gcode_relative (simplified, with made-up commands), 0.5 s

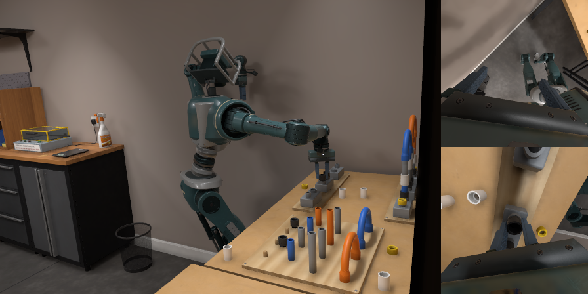R 417 -324 71, 0 0 -100, -90 43 0, 29. L 302 269 412, 0 -1 -100, -27 -96 1, 110. Base. Camera -539 -1703 585, 32 92 -21, 94 -34 -8

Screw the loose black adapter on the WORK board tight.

T1 G91 G1 X0.0 Y0.0 Z0.0 A0.1 B0.0 C0.3 S38.8
